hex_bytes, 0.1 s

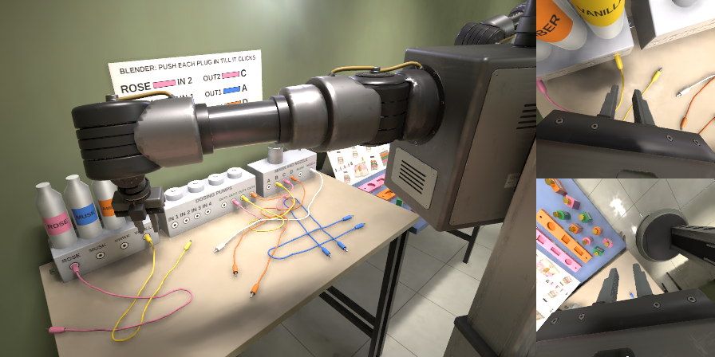R 527 342 885, 0 100 0, 22 0 -98, 26. L -322 475 670, -5 97 26, 99 1 17, 25. Camera 590, -1 45 89, 100 2 0

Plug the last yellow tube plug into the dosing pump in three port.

800800800800800800C2D8558FB8987B57F791FC4A
